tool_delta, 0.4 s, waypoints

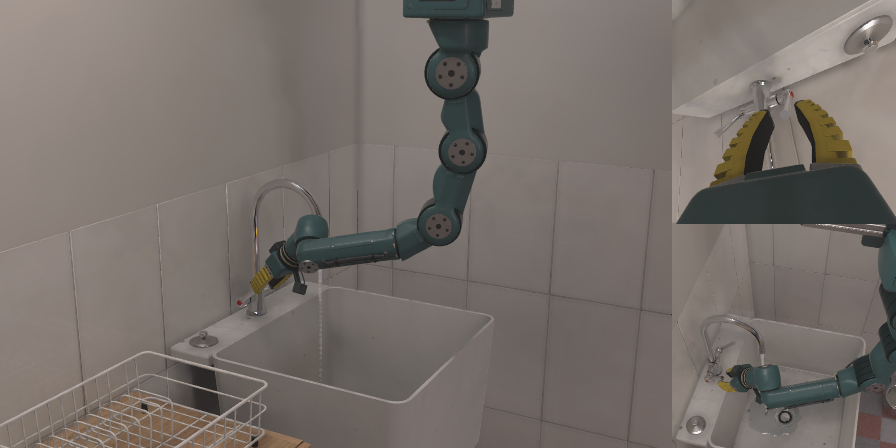R -174 661 1909, -51 69 51, -70 0 -71, 32. Base. Camera 1633, 0 26 97, 100 0 0

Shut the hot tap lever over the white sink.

R492499542500501499495
